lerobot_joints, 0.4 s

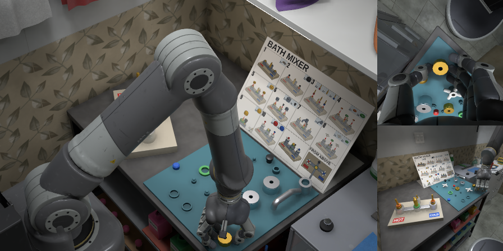R joints 22 41 5 127 -19 15 -131, 447 -114 32, 0 0 -100, -57 82 0, 37, tips 0 -30 175, 30 28 177, 0 30 178, -30 28 177. Torso joints 879. Base. Camera -219 -719 1343, 47 53 -71, 75 -66 0
{"j1.pos": 21.5, "j2.pos": 40.6, "j3.pos": 5.4, "j4.pos": 127.1, "j5.pos": -18.8, "j6.pos": 15.1, "j7.pos": -131.4, "grip.pos": 24, "thumb_x.pos": 0.0, "thumb_y.pos": -30.2, "thumb_z.pos": 175.4, "index_x.pos": 30.3, "index_y.pos": 27.7, "index_z.pos": 177.3, "middle_x.pos": 0.0, "middle_y.pos": 29.6, "middle_z.pos": 177.7, "ring_x.pos": -30.3, "ring_y.pos": 28.1, "ring_z.pos": 177.3, "t1.pos": 878.9, "forward.pos": 0.0, "left.pos": 0.0, "turn_left.pos": 0.0}

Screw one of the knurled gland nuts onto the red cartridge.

{"j1.pos": 20.6, "j2.pos": 37.2, "j3.pos": 6.6, "j4.pos": 127.9, "j5.pos": -19.0, "j6.pos": 18.2, "j7.pos": -131.3, "grip.pos": 13, "thumb_x.pos": 0.0, "thumb_y.pos": -20.5, "thumb_z.pos": 173.0, "index_x.pos": 30.3, "index_y.pos": 22.5, "index_z.pos": 177.1, "middle_x.pos": 0.0, "middle_y.pos": 20.1, "middle_z.pos": 175.9, "ring_x.pos": -30.3, "ring_y.pos": 22.8, "ring_z.pos": 177.1, "t1.pos": 879.0, "forward.pos": 0.0, "left.pos": 0.0, "turn_left.pos": 0.0}
